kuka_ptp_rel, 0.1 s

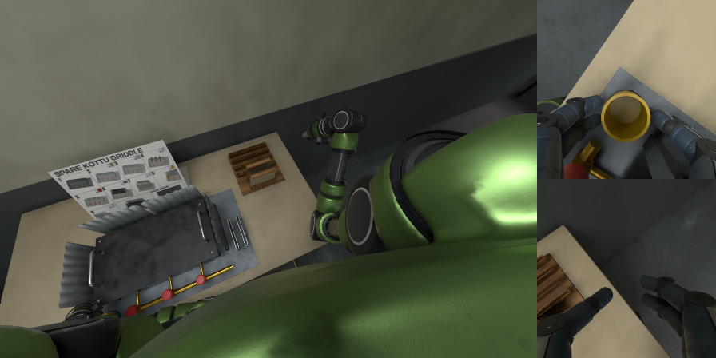R joints 32 7 131 37 -108 104, 482 -412 258, 32 -30 -90, -57 -82 7, 30, tips 0 -24 145, 12 23 146, -12 23 146. L joints 73 -17 119 19 -63 129, 192 562 46, -13 23 -97, 86 50 0, 55, tips 0 37 145, 12 -35 147, -12 -35 147. Torso joints 657. Base. Camera 92 -26 845, 44 -19 -88, -39 -92 0

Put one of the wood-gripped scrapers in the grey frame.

L: PTP_REL {A1 -0.17, A2 0.06, A3 0.56, A4 -0.21, A5 -0.54, A6 0.40}
L: GRIP(56.1)
